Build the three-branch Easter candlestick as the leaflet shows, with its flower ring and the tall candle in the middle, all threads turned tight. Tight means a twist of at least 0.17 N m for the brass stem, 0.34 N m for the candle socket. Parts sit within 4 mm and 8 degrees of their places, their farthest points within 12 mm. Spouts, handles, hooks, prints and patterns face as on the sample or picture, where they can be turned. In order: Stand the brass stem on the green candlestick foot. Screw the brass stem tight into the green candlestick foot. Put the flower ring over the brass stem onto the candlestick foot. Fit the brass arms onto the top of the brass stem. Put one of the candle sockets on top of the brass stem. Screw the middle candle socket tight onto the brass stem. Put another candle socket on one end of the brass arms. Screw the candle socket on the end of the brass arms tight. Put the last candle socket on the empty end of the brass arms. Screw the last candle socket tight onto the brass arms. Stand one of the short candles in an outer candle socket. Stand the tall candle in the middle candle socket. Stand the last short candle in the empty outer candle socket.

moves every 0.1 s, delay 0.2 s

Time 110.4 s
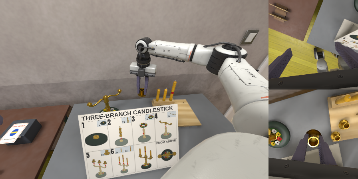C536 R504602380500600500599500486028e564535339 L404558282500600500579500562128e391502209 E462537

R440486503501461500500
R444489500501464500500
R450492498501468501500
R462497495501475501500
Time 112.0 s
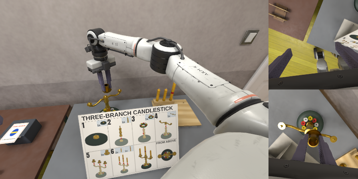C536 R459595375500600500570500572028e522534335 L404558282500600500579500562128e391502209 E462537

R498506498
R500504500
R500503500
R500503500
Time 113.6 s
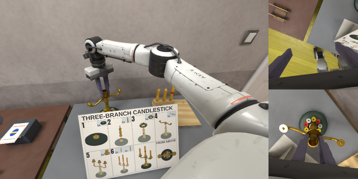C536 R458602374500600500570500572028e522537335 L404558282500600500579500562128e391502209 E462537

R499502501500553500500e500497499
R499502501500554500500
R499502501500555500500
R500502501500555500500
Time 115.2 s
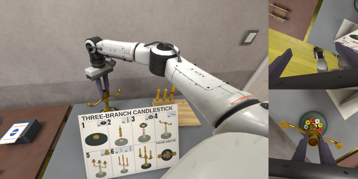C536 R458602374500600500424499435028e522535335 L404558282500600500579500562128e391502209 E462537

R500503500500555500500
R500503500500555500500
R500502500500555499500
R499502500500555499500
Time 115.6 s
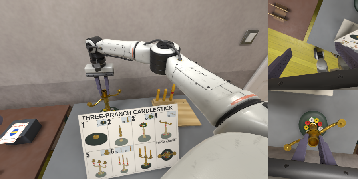C536 R458602374499600500401499512028e522534335 L404558282500600500579500562128e391502209 E462537

R499502500500554500500
R499501500500554500500
R499501500500555500500
R499501500500555500510
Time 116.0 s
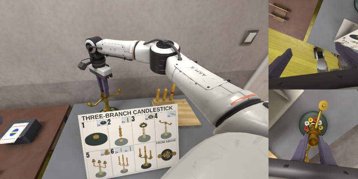C536 R458602374500600500441500581028e522533335 L404558282500600500579500562128e391502209 E462537

R499500500500555500500
R499500500500551500500
R499500500500532500500
hold
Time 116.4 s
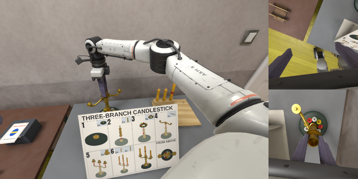C536 R458602374500600500518500598028e522533335 L404558282500600500579500562128e391502209 E462537

hold
hold
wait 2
R500500500500478500500
R500500500500455500500
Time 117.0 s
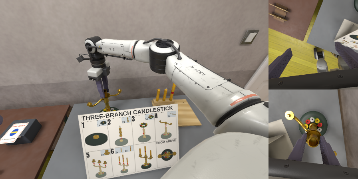C536 R457602374500600500527500596038e522533335 L404558282500600500579500562128e391502209 E462537

R500501500500447500500
R500501500500447500500
R501500500500447500500
R500500501500447500500
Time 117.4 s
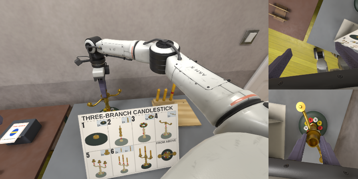C536 R457602373500600500464500593038e522533335 L404558282500600500579500562128e391502209 E462537

R500500501500447500500
R500501500500447500500
R500501500500446500500
R500500500500446500500
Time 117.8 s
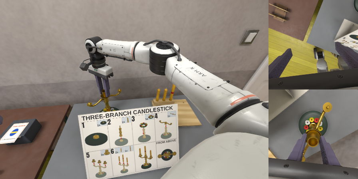C536 R458602374500600500408500538038e522534335 L404558282500600500579500562128e391502209 E462537

R500500500500447500500
R500500500500447500500
R500500500500447500500
R500500500500447500500
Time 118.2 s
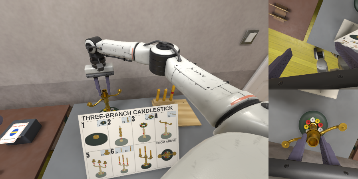C536 R458602374500600500409500459038e522535335 L404558282500600500579500562128e391502209 E462537

R500500500500447500500
R500500500500447500500
R500500500500446500500
R500500500500446500500
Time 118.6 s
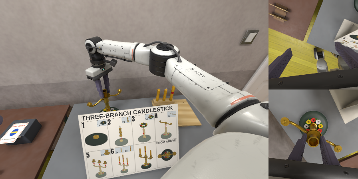C536 R458602374500600500467500406038e522536335 L404558282500600500579500562128e391502209 E462537

R500500500500447500500
R500500500500447500500
R500500500500447500500
R500500500500447500500
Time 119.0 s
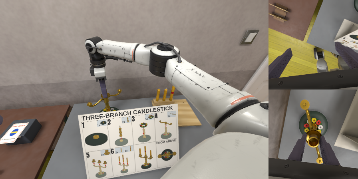C536 R458602374500600500547500412038e522536335 L404558282500600500579500562128e391502209 E462537

R500500500500447499500
R500501500500447499500
R500501500499447500500
R500500500499447500500e500497499
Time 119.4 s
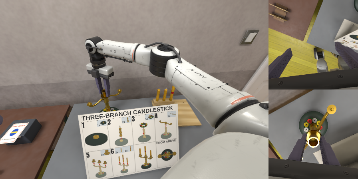C536 R457602374500600500596500473038e522536335 L404558282500600500579500562128e391502209 E462537

R500500500500446500500
R500499500500449500462
R500500500500466500500
R500500500500485500500
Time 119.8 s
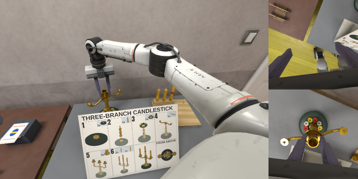C536 R458602374500600500586500551038e522536335 L404558282500600500579500562128e391502209 E462537

R500500500500497500500
R500500500500506500500
R500500500500526500500
R500500500500544500500
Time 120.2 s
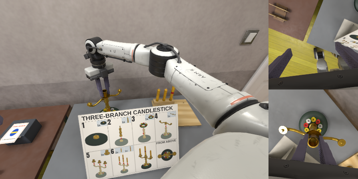C536 R458602374500600500573500568028e522536335 L404558282500600500579500562128e391502209 E462537

R500500500500552500500
R500500500500554500500
R500500500500554500500
R500500500500553500500
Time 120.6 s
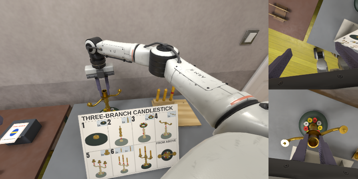C536 R458602374500600500600500509028e522536335 L404558282500600500579500562128e391502209 E462537

R500500500500553500500
R500500500500554500500
R500500500500554500500
R499500500500553500500
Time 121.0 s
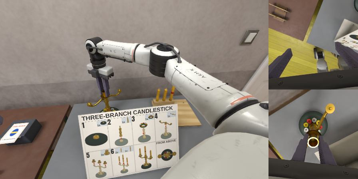C536 R458602374500600500575500433028e522536335 L404558282500600500579500562128e391502209 E462537

R499500500500553499500
R499500500500554500500
R499500500500554500500
R499500501500554500500
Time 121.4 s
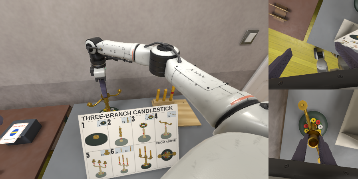C536 R458602374500600500502500400028e522536335 L404558282500600500579500562128e391502209 E462537

R499500501500553500500
R499500501500553500500e499495499
R499500501500554500500
R499500501500554500500
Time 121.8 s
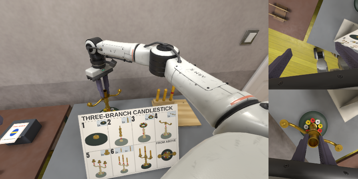C536 R458602374500600500429500430028e522535335 L404558282500600500579500562128e391502209 E462537

R500500501500554500500
R500500501500554500500
R500500501500553499500
R500500501500553499500
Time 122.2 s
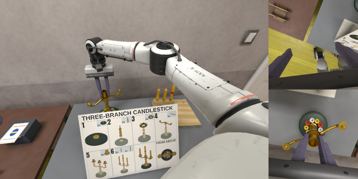C536 R458602373500600500400500505028e522534335 L404558282500600500579500562128e391502209 E462537

R500500501500554499500
R500500501500554499500
R500500501500554499500
R500500501500554499510
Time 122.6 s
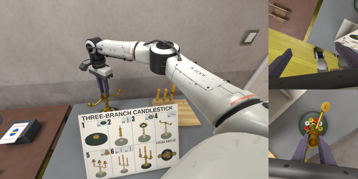C536 R457602374500600500435500576028e522534335 L404558282500600500579500562128e391502209 E462537

R501500501500553500500
R501500501500549500500
R500500500500531499500
R500500500500511500500
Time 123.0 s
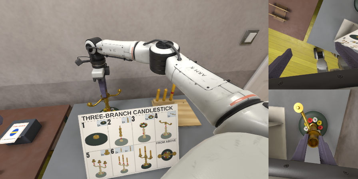C536 R458602374499600500510500599028e522533335 L404558282500600500579500562128e391502209 E462537

hold
hold
hold
hold
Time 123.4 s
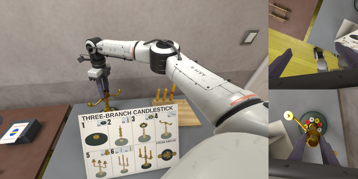C536 R458602374500600500529500596038e522533335 L404558282500600500579500562128e391502209 E462537

R500500500500477499500
R500500500500455499500
R500501499499448500500
R500501500499447500500
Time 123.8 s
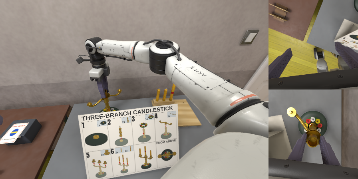C536 R458602374500600500495500600038e522534335 L404558282500600500579500562128e391502209 E462537

R500500500500446500500
R500500500500446500500
R500500500500447500500
R500500500500447500500
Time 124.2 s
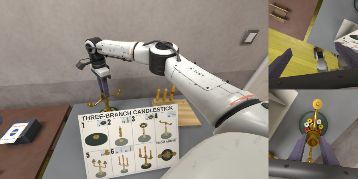C536 R458603374500600500424500565038e521534335 L404558282500600500579500562128e391502209 E462537

R500500500500447500500
R500500500500447500500
R500500500500447500500
R500500500499447500500
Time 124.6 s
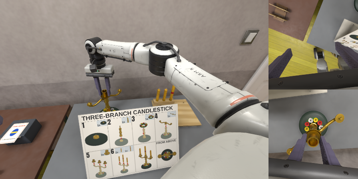C536 R458603374500600500401500489038e522535335 L404558282500600500579500562128e391502209 E462537

R500500500499446500500
R500500500500446501500
R500500500500447501500
R500500500500447500500
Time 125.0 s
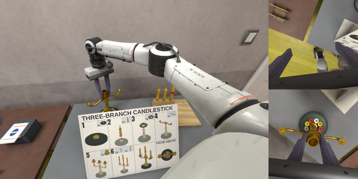C536 R458603374500600500440500420038e522536335 L404558282500600500579500562128e391502209 E462537

R500500500500447500500
R500500500500447500500
R500500500500447500500
R500500500500447500500
